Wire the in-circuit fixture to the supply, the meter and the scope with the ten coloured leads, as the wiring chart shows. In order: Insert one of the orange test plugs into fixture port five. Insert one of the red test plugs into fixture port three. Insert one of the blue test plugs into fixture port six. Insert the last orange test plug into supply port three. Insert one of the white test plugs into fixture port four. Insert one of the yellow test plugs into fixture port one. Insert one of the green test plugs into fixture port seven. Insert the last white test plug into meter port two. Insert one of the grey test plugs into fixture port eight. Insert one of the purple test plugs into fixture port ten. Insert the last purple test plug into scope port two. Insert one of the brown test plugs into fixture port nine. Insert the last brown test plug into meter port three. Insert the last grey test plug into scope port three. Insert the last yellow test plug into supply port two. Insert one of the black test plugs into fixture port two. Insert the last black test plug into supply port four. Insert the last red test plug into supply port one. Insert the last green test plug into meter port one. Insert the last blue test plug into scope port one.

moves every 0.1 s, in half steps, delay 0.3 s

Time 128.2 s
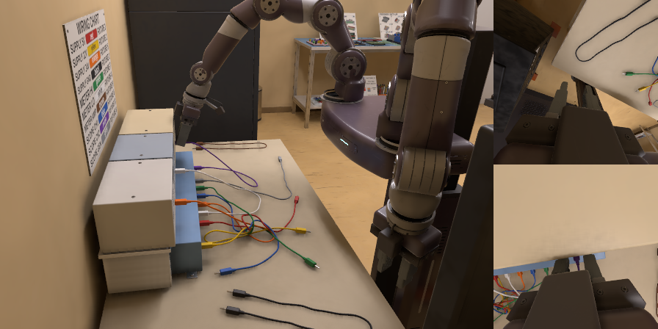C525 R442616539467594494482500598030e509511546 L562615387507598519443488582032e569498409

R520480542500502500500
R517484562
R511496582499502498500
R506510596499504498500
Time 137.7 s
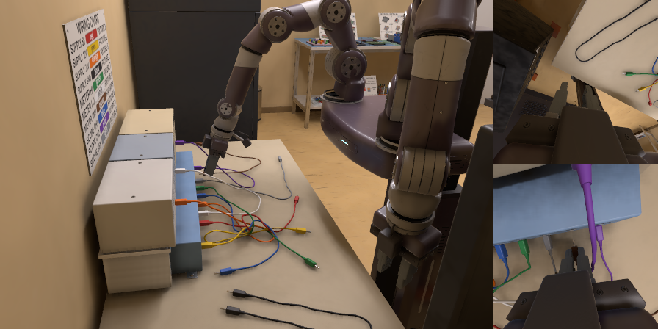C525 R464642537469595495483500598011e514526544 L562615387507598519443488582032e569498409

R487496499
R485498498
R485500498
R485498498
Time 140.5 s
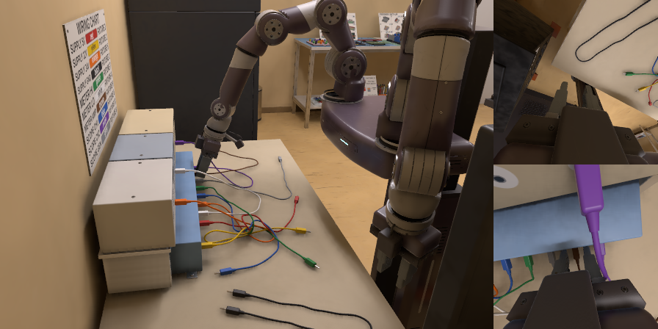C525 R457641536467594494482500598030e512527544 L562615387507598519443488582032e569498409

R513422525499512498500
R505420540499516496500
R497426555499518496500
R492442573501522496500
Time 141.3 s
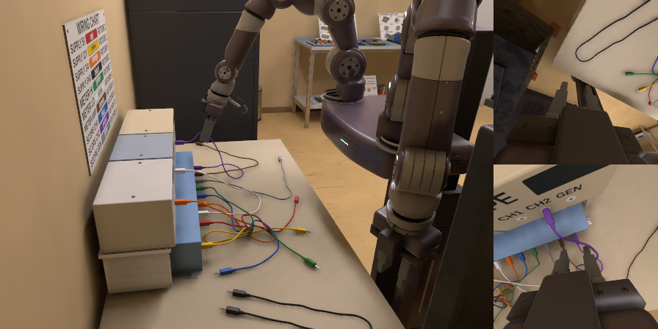C525 R460614553469595500502501600030e518503552 L562615387507598519443488582032e569498409

R482528611502524499500
R483530609502522499500
R485532608502524499500
R483532609502524501500
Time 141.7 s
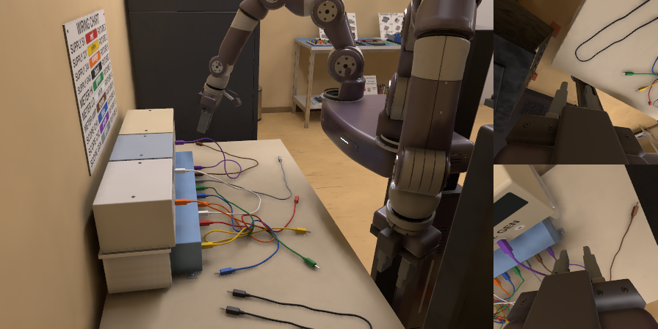C525 R455618576471595505519501598030e512507564 L562615388507598519443488582032e569498409

R482532607502524501500
R482534607502524501500
R483536602502522501500
R486538589502520501500
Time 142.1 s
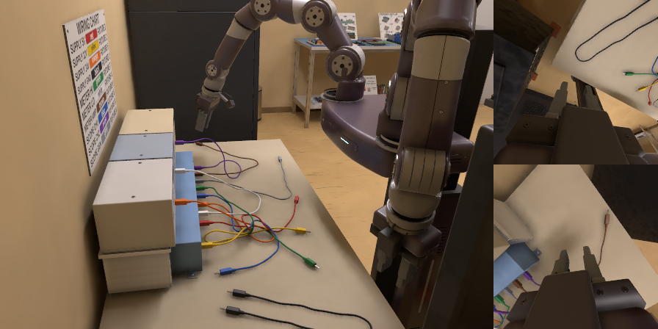C525 R452624596472596509534501594030e509514573 L562615388507598519443488582032e569498409

R490542574502516501500
R493542550503510503500
R497540526503506503500
R499530513502504501500
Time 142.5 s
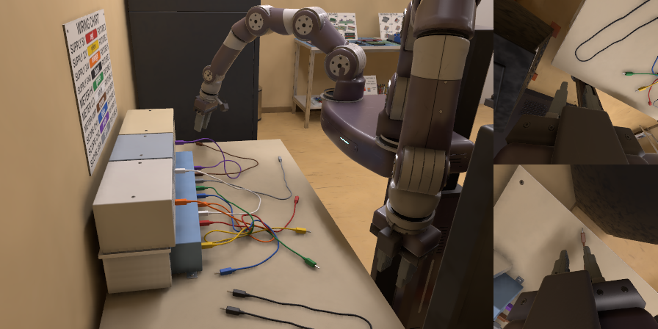C525 R448634618474596514549501587030e505530585 L562615388507598519443488582032e569498409

R501520504
hold
R502502499
hold
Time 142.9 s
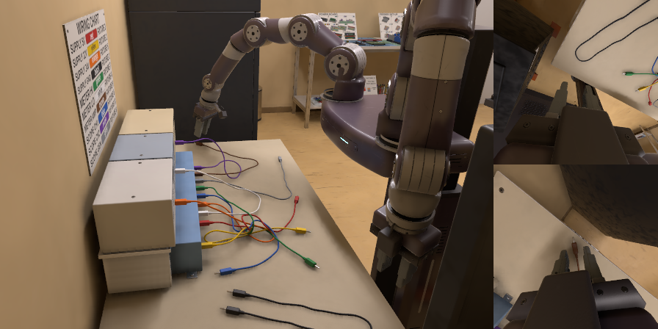C525 R447641622474595516551500586030e504536588 L562615388507598519443488582032e569498409

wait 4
R501498498
hold
hold
hold
R498514499
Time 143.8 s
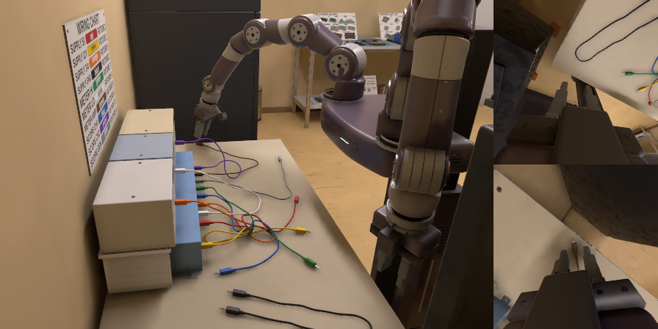C525 R447641621474595516551500586030e504537587 L562615388507598519443488582032e569498409

R495530497
R495532497
R498524501
R502516499
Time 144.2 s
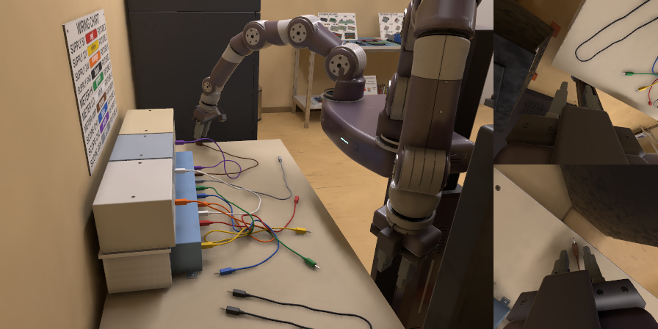C525 R446645621474595516551500586030e503540587 L562615388507598519443488582032e569498409

R504512499
R502508499
R501506502
R501504502
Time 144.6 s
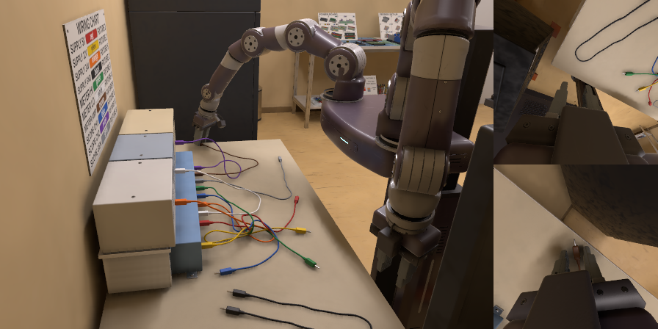C525 R446649621474595516551500586030e503544588 L562615388507598519443488582032e569498409

hold
R502498499
R502498499500498500470
R502498499
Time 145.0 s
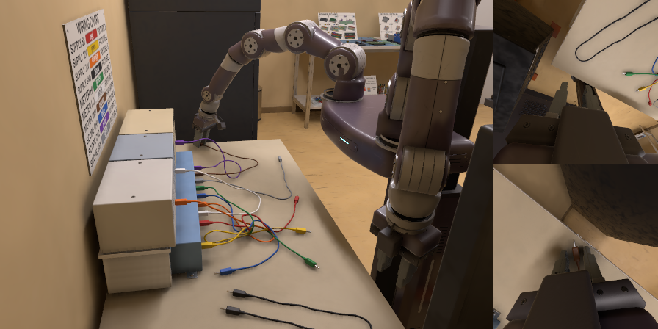C525 R446650621474595516551500586030e503545588 L562615388507598519443488582032e569498409

hold
hold
hold
hold
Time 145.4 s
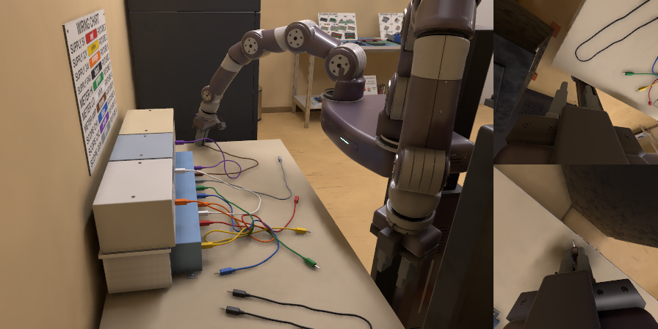C525 R446650621474595516551500586011e503545588 L562615388507598519443488582032e569498409

R502488499
R502478499
R503464497
R502450493
R506442477500496500500
R511438459499492498500
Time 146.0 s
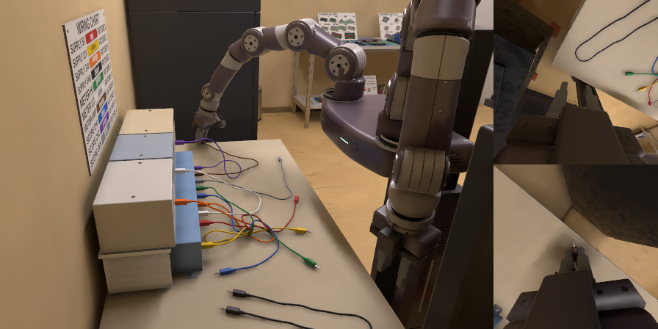C525 R446646621473595516551500586011e503541587 L562615388507598519443488582032e569498409

R518438437499488498500
R523442421499486498500
R524446410499484496500
R525448406497482497500
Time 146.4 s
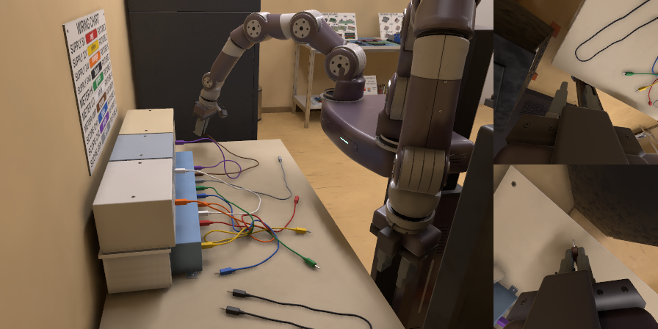C525 R447635614473595515547500588011e504532584 L562615388507598519443489582032e569498409

R527448403497482497500
R527450403497482497500
R527448403497482497500
R527450403499482498500
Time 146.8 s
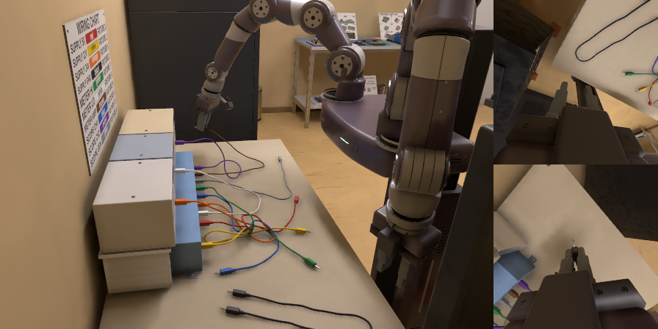C525 R453622592472595511535499594011e510513571 L562615388507598519443488582032e569498409

R524452402499480498500
R524458400498480499500
R523472398498482499500
R520484395498482499500
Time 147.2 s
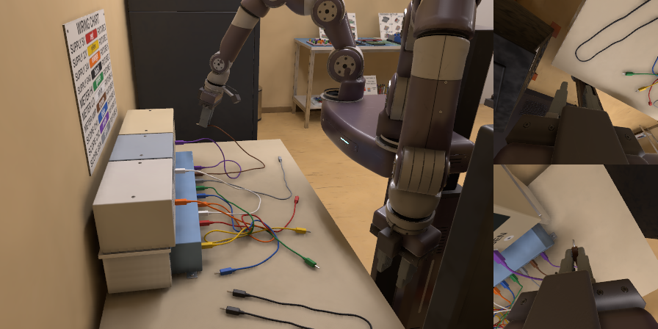C525 R458611572471596508522499598011e516501559 L562615388507598519443488582032e569498409

R517494391498480499500
R515502390498482499500
R514506388498482499500
R516508387498482501500
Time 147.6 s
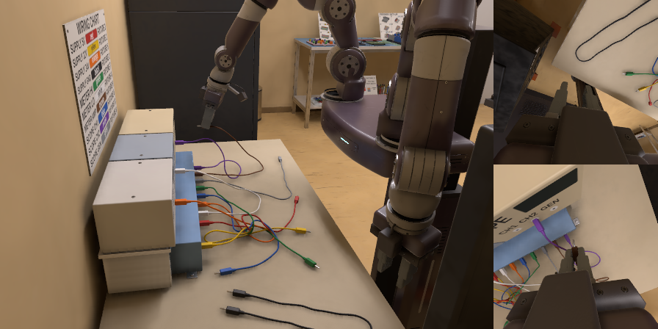C525 R462607549471596503508499600011e521497548 L562615388507598519443488582032e569498409

R516508387498480501500
R515506392498480501500
R509510400498484501500
R500516411496486501500
